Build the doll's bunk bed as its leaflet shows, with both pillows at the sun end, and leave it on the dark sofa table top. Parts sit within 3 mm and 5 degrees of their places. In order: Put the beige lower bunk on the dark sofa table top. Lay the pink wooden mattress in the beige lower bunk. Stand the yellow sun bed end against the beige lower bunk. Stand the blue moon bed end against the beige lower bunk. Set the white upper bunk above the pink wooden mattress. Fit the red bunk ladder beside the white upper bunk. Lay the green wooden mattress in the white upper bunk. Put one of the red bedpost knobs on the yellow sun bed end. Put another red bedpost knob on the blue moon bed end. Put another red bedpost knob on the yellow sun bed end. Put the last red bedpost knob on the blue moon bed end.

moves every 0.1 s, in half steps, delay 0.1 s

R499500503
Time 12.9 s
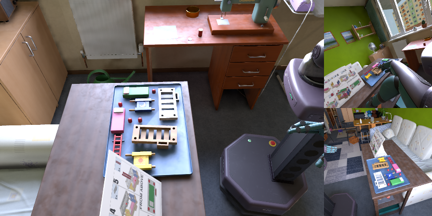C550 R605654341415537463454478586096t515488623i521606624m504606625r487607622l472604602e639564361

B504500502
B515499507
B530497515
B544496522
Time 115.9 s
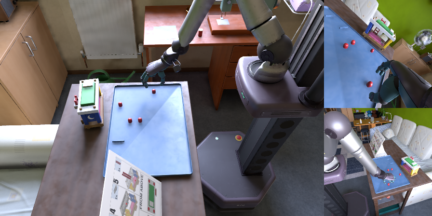C550 R485702454495600500401495486059t515510624i523584625m506584625r490540566l479539560e548571470

hold
hold
hold
R501500497
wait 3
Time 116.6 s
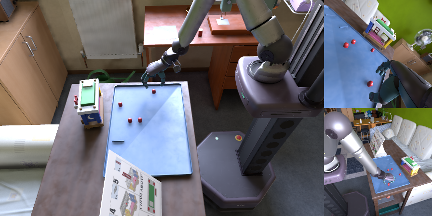C550 R485702454495600500401495486059t515510624i523584625m506584625r490540566l479539560e548571470

R502524499t500504500i500496500m500497500
R501548497t500512500i500488500m500488500e463536499
R501560497499500498500t500512500i500488500e456544499
R501550497t500511500i500488500m500488500e464538500
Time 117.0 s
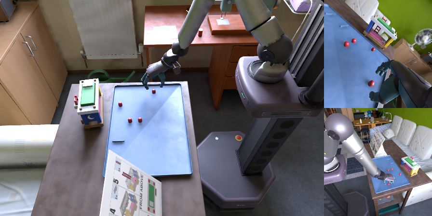C550 R485705454495600500401495486051t515514624i524579625m506580625r490540566l479539560e545573470

R502530499t500510500i500488500m500488500
Rt500510500i500490500m500489500
Rt500505500i500495500m500495500
R500502500t500505500i500497500m500497500
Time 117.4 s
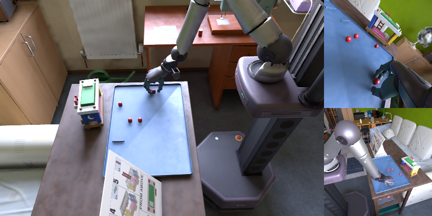C550 R485712454496600499401496486022t515527625i524563625m506564625r490540566l479539560e541578470

Rt500502499
Rt501510497i499495498m500495498r500500498l500501498
Rt501518494i499492497m500491496r500500497l501500497
Rt501518494i499491497m500491496r500500497l501500497
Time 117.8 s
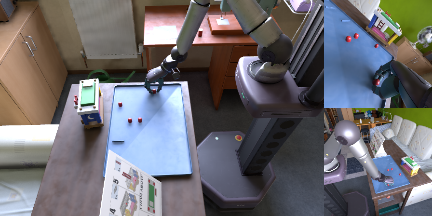C550 R485712454497600499401497486015t515531624i523560625m506561625r490540566l479539559e541578470

Rt501515495i499493498m500493497r500500497l501500497
Rt501514496r500500497
Rt501513496r500500497l500500498
R502480499t501512497m499494498r500500497l500500498
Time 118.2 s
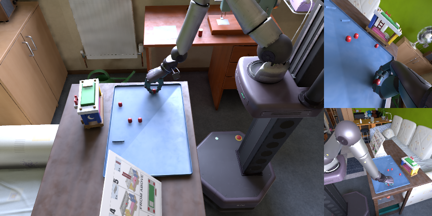C550 R484712454496600499401496486011t516533623i523558625m506560624r490540562l479539556e541579470

R502454499t501510497i499495498m499495498l500500498
R494426499501500502500t501508498i499496499r500501497l500501498
R486410497501500504500t500507498i500497499m500496499l500501498
R461406492501500509500t500506499
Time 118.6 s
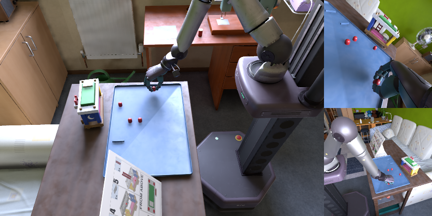C550 R484706454496600499401496486011t516533624i523558625m506560624r491540559l479540553e544574469

R437410489501500512500t500505499i500497499m500497499r499501499l500501499
R411418483503498515500t500504499i499498500m500498499
R392428479503498519500t500503499i499499500r499502500
R378436476503498522500t500502499i500499500m500499499r500501501l500500501
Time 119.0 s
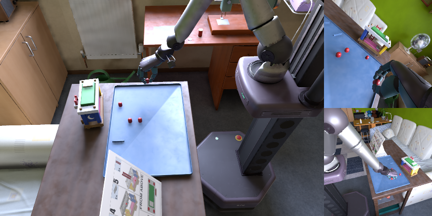C550 R475691452490600500401490486012t515532624i524559625m506560625r490541557l478541552e550566466

R371440476503498522500t500501500m500499500r500500502l501500502
R366442477r500499503l501499503
R365442475501498509500t500504499m500498499
R362444475500498500500t501503499i499500500m500498499r500500501
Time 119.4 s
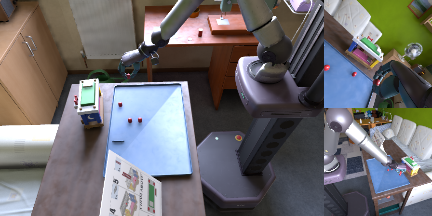C550 R453681449479598502403480484013t515531624i524559625m506560625r490542559l479541553e545567461

R362442475498498494500i499499500
R361442476498498487500r500500501
R362442478498498482500t500504499i500497499m500497499
R367456479498498479500r500500499
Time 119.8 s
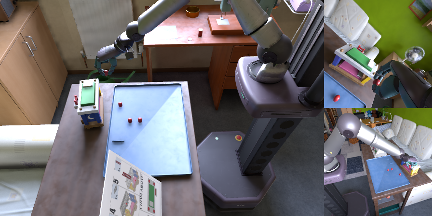C550 R429672444482598501403482483013t516532624i523559625m506560625r490541560l479540555e537575461

R376472480497500481500r500500499
R405506484497500485500m500498500
R440540490499500491500
R472556497
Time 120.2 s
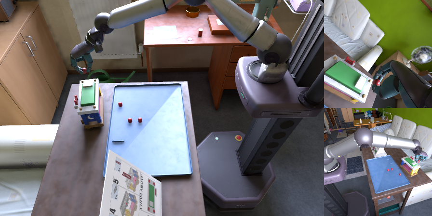C550 R408667441494600499402494482012t516532624i524558625m506560625r490541560l479540555e523593457

R491554501
R498534501t500503500i500499500
R501518502r500500501
Rl500500501
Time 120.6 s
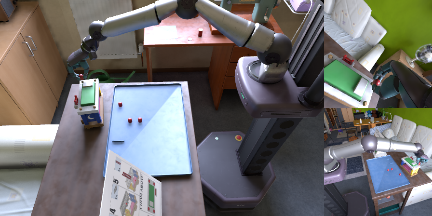C550 R405676440496600499402496482013t516531624i524558625m506560625r490541560l479540555e519601454

Rt500502500m500499500r500500502
Ri499500500l500500502
Rt500501500r500499502
R502498499l500499502
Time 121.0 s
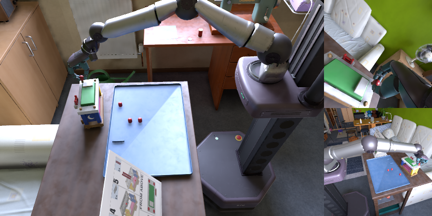C550 R404677440495600499402495482013t515531625i524558625m506560626r490541562l479540556e519602454

R501500497r500499502
R499506496i501500500
R501514497501500497500m500499499
R502520499
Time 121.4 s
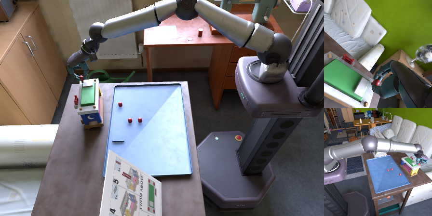C550 R404677440495600499402495482014t515531625i523559626m506560626r490540564l478539558e518602454

R502520499l501500501
R502516499
R502510499r500500501
hold
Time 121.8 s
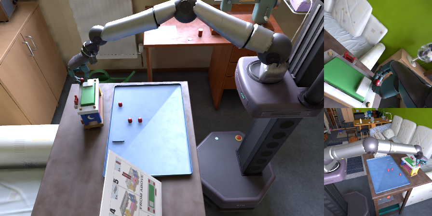C550 R404681440497600499402497482014t515531625i524559626m506560625r490540564l479539559e517605453

hold
R503502501t500501500m500499500
R503500501t500501500m500499500
Rt500499500i500501500m500501500
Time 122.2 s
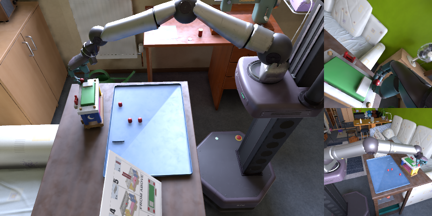C550 R404681440497600499402497482014t516531625i524559626m506560626r490540565l479539559e517605453

Rt500496500i500504500m500504500
Rt500494500i500507500m500506500
Rt500485500i500514500m500513500
Rt500485499i500511500m500510500
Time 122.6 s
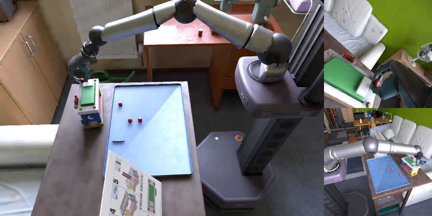C550 R404681440497600499402497482021t516528625i524564626m506565626r490540565l479539559e517605453

Rt499486499r500500501l500500501
hold
Rt500495500i500502500m500502500
R502480499t500488499i500510500m500510500
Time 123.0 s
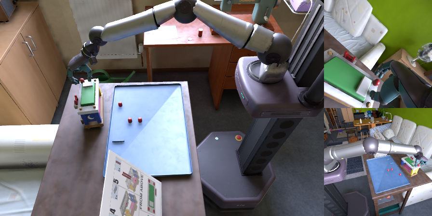C550 R404681440497600500402497482045t515514624i524574626m506574626r490540566l479539560e517605453

R502454499t500487499
R517428493500500507500t500495500
R539416483500500517500t500504501
R568436471500502529500t500507501
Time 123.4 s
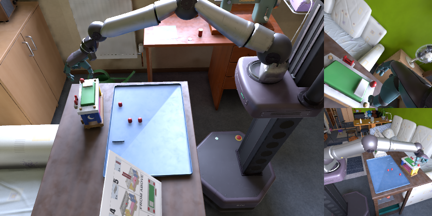C550 R405674439495600499402495482065t515504623i524583626m506583626r490540566l479539560e518601453

R588474462500502536500
R602512455500502539500
R617540448499500542500
R631552443497500543500
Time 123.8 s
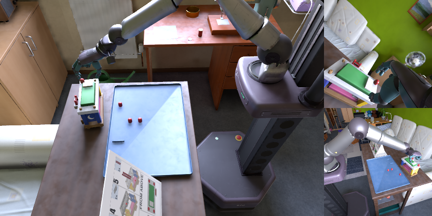C550 R418670433475597500405475483059t515510624i524583626m506583626r490540566l479539560e529580453

R641556444498502533500
R640556446498504516500
R636558444499504491500
R631562440500504471500
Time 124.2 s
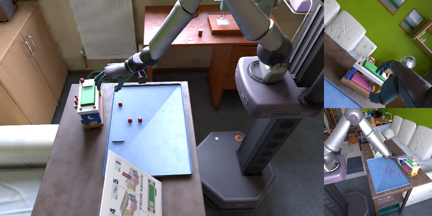C550 R440679423459591499410459485059t515510624i524583626m506583626r490540566l479539560e532569434

R627564438500502457500
R619566441500502450500
R603570449499502452500
R581572460499502460500
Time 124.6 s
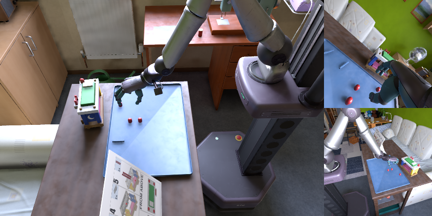C550 R461690413481598500403481487059t515510624i524583626m506583626r490540566l479539560e535565425

R554568473499500474500
R530556487500500486500
R512536497
hold
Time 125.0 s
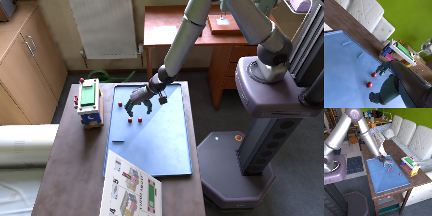C550 R470701409495600499401495487059t515510624i524583626m506583626r490540566l479539560e533568421

hold
R501498502
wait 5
R502498503
hold
hold
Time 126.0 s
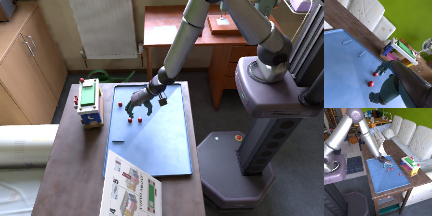C550 R471702409496600499401496487059t515510624i524583626m506583626r490540566l479539560e531570420

hold
R498524501t500504500i500496500m500496500
R498548501t500512500i500488500m500488500
R498560501t500512500i500488500m500488500
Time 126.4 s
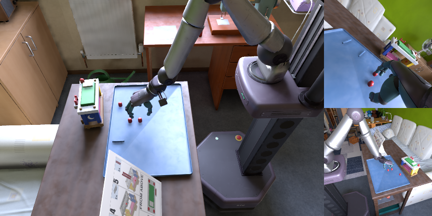C550 R470704409496600499401496487055t515512624i524581626m506581626r490540566l479539560e531570421

R501552502t500511501i500487500m500487500
R501530502t500509500i500487500m500487500
Rt500509500i500494500m500494500
Rt500504500i499495500m500495500
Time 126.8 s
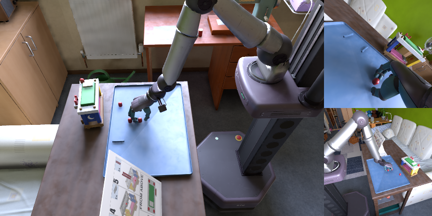C550 R470712409496600499401496487025t515525625i524564626m506564626r490540566l479539560e525577420

Rt500504500
Rt500505500
Rt500507499i500496499m500496499l500500499
Rt501514496i499494498m500494497r500500497l500500498
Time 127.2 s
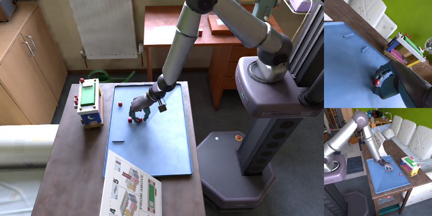C550 R470712409496600499401496487017t515529625i523561626m506561626r490540566l479539560e525577420

Rt500502500i501500500m500500499r499500500l501500500
Rt500501500i500501500m500502500r500500501l500500501
Ri500501500
R504502502t500501500
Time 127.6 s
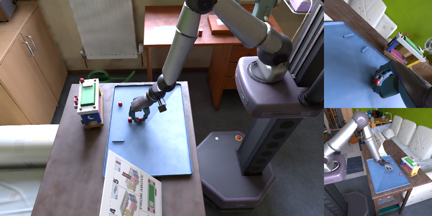C550 R470712409496600499401496487014t515532624i524561626m506561625r490540566l479539560e525578420

hold
hold
R503500501
R503480501
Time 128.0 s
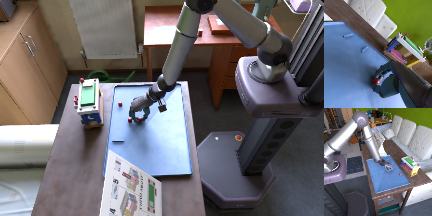C550 R470712409496600499401496487014t515533624i524562626m506562625r490540566l478539560e525578420

R503452501i500499500m501499500
R501422502i500498500
R501406502
R499398503
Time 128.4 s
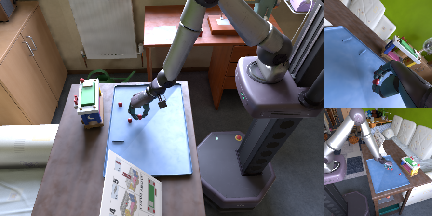C550 R470704409496600499401496487014t515532625i524561626m507561625r490540566l478539560e529573420

R496396501i500499499
R482392498m499499500
R465394495
R435404493500498500500
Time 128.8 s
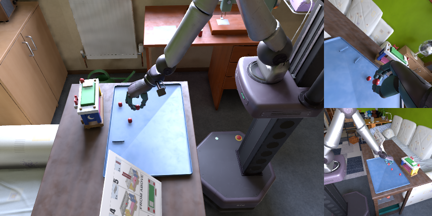C550 R468687409496600499401495487014t515532625i524561625m507561625r490540566l478539560e540561422

R408420489
R382444486500498500500t500502499
R365464482500498500500
R356478479i499499500
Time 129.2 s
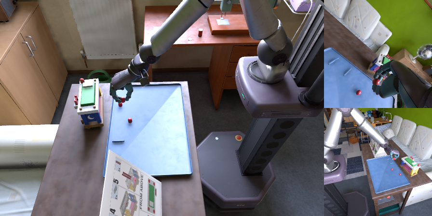C550 R452674407496600499401496486014t515532624i524561625m506561626r490540566l478539560e543559423

R351484480500496500500
R353482479
R357480481499496503500i500498500
R381496484499496503500t500502500
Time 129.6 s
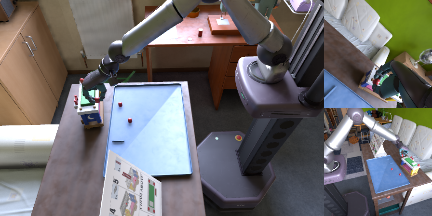C550 R427671403497600500401497484014t515532624i523561625m506561626r490540566l478539560e531570423

R407516488499496503500
R445534494
R473536496499498503500
R493526500m500500499
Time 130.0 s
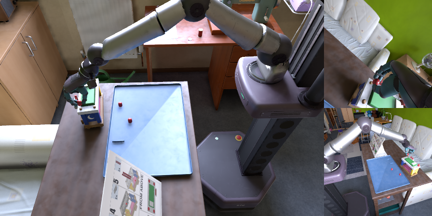C550 R412674401497600499402497482014t515532625i524561626m506561626r490540566l478539560e521585422

hold
hold
R503500501
Rt500503499
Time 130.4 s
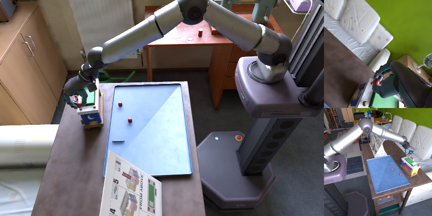C550 R411677401496600499402496482014t515532625i524561626m506561625r490540566l478539560e519587422

Ri500499499m501499500
hold
hold
Rm500499500
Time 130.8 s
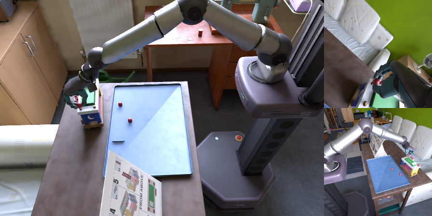C550 R411677401496600499402496482014t515533624i524561625m507561625r490540566l478539560e519587422

Rt501502500
R501498502492500496500
R502498503483500492500i499498500m499499500
R501502504483500492500m499499500
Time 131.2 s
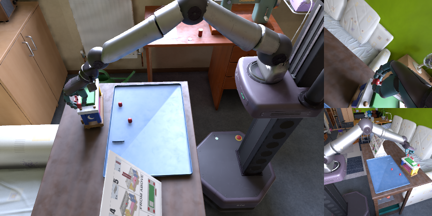C550 R411677400497600497402496482014t515533625i524561625m507561625r490540566l478539560e519587422

R502504506
R501512502m500499500
R503520501i500498499
R503522501
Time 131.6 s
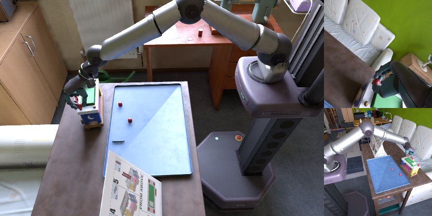C550 R411678401499600491402498482014t515532625i523561626m506561626r490540566l478539560e518590427

R503518501
hold
hold
Rt500503499
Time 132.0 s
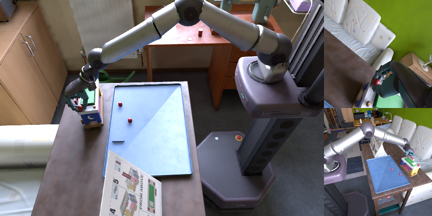C550 R411681401499600491402498482014t515532625i524561625m506561625r490540566l478539560e517591427

hold
hold
Rt500491499i500510500m500511499
R501498502t500487499i501514500m500516499
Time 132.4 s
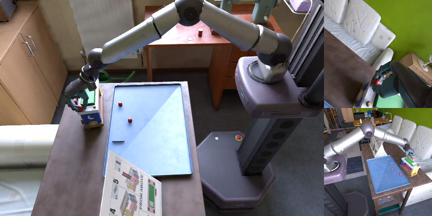C550 R412681401499600491402498482014t515532624i524561625m506561625r490540566l478539560e517591427

Rt500486499i500514500m500517499
R501496502t500490500i500506500m500507500
Rt500498501i499500500m500499501
Ri500498500
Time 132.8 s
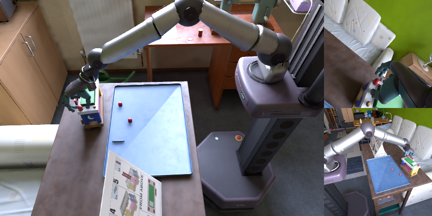C550 R411681401500600491402498482043t515518624i524575625m506577624r490540566l478539560e517591427

hold
hold
R503474501t500491500i500510500m500509500
R504448502
R514420503500504510500
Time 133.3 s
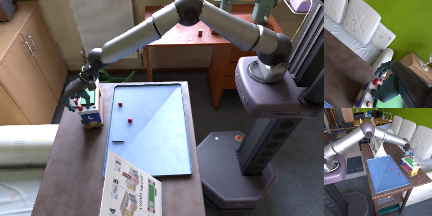C550 R411681401500600491402498482043t515518625i524575625m506576625r490540566l478539560e517591427

R528414505499508520500
R549438508497514538500m500501500
R567472510494518552500
R583510512494520562500
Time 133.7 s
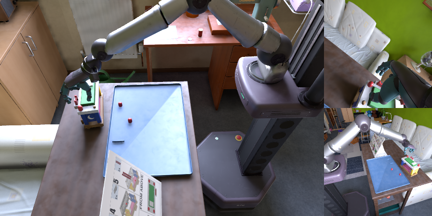C550 R414668401489599491402488486058t515510624i524583625m506583625r490540566l478539560e524579426

R592530515492522566500
R606548518489526556500
R618558521488530539500e498504465
R621560522493532507500e508494468
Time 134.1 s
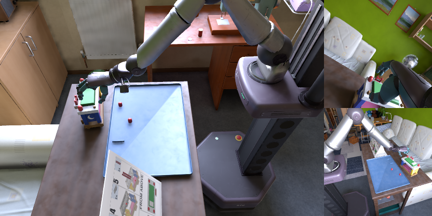C550 R427671403454588490411454499059t515510624i524583625m506584625r490540566l478539560e531570420

R613558520497530473500e524480467
R596552517501526448500
R581550516504524435500
R568558512504520435500
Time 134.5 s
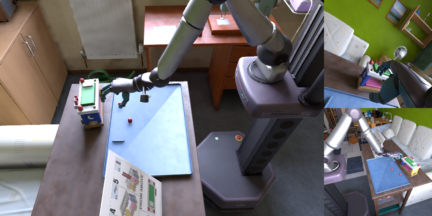C550 R446680406457590495410459516059t515510624i524583625m506584625r490540566l478539560e534568415

R557570505505518439500
R540576502503512457500
R523578499502506474500
R510566500
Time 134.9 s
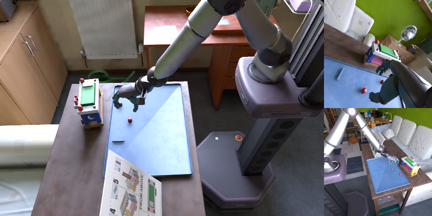C550 R458692408491600501404491526059t515510624i524583625m506584625r490540566l478539560e537569399

R507552503
R503528501
R503512501
hold
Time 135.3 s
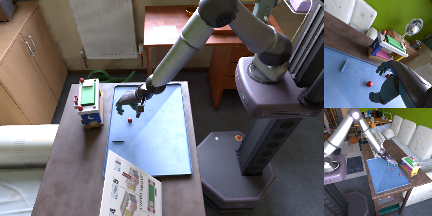C550 R459702408495600501404495527059t515510624i524583625m506584625r490540566l478539560e533575398

hold
hold
hold
R501526502t500511500i500489500m500489500
R499548503499502498500t500512500i500488500m500488500
